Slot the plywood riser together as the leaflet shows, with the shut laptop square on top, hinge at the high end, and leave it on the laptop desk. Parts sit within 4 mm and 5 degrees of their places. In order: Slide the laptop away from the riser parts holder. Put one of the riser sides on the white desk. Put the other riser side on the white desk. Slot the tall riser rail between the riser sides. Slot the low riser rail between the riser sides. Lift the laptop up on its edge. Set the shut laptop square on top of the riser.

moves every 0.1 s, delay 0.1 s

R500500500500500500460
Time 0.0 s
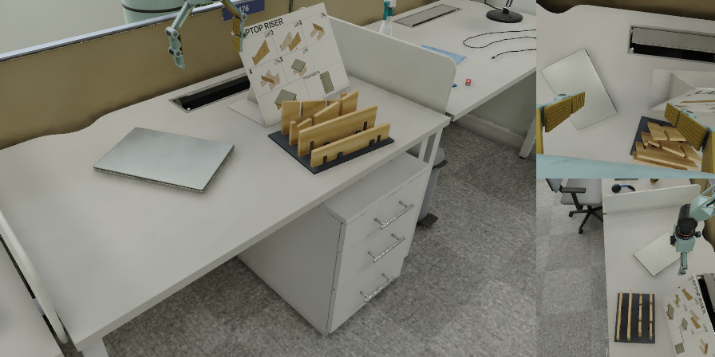C538 R458624545500600500577500563176e431450616

R497502499500499500460
R493504498500498500460
R484509496500497500460
R474514493500495500464
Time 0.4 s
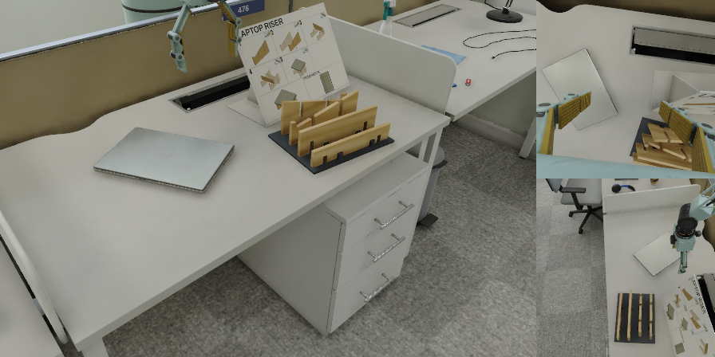C538 R455626544500600500576500566142e429450614

R464519490500493500500
R459521488500491500500
R456522488500491500500
R455524488499491500500
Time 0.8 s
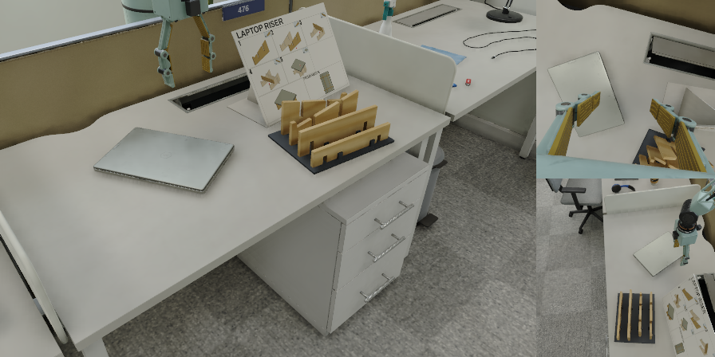C538 R438635540501600501567499574120e420455606

R455524488499491501500
R455523488499491501500
R456523488499491501500
R456523488499491501500
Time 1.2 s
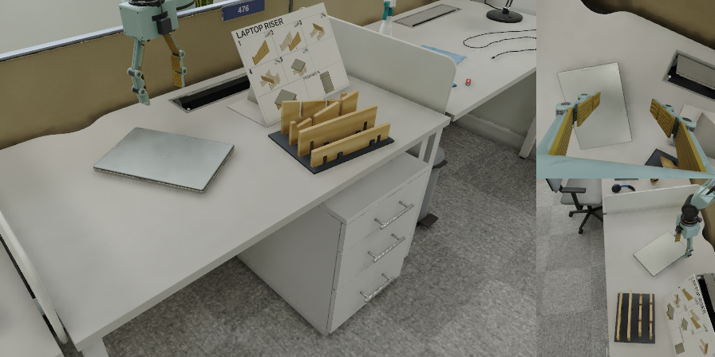C538 R417646534501600501554498584120e409462597

R456524488499491502500
R455524487499491502500
R455523488499491501500
R455523488499491501500
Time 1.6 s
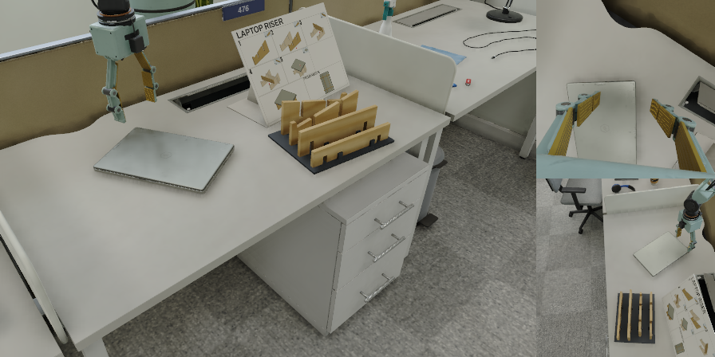C538 R400655530501600501543498590120e397470589

R459522489498491501500
R464519489498492502500
R472514492499494502500
R481510495
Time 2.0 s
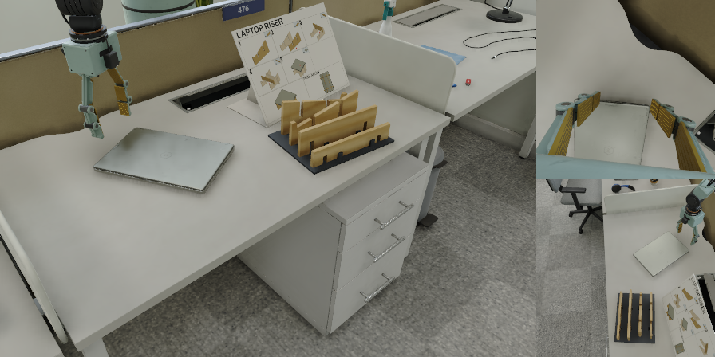C538 R384664525501600501532499595120e386477584

R491505498499498501500
R497501499
hold
hold
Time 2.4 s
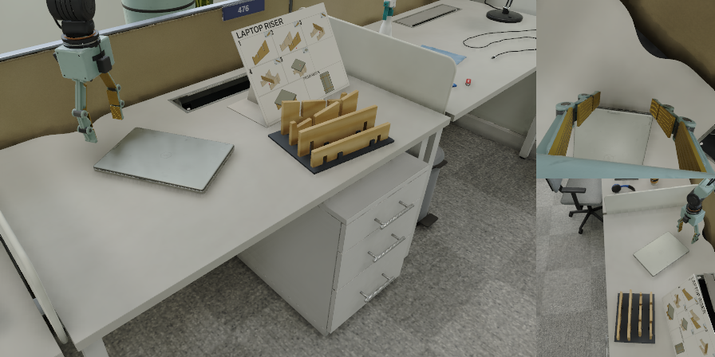C538 R382665525501600500530499595120e385478583

hold
R501503499
R501508499500501501500
R501516499
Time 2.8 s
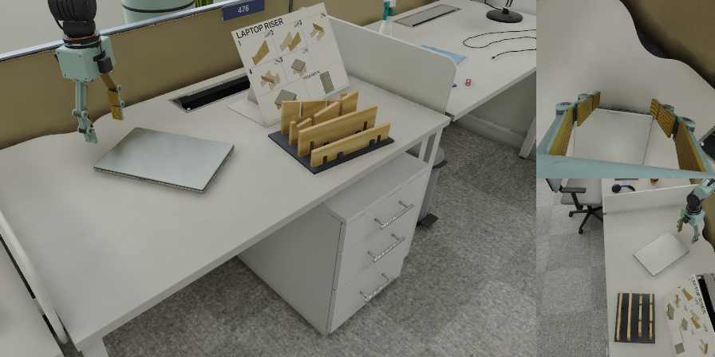C538 R382667525500600500531500595120e385479582

R503520498
R509520497499500500500
R517516496
R525509496499503500500
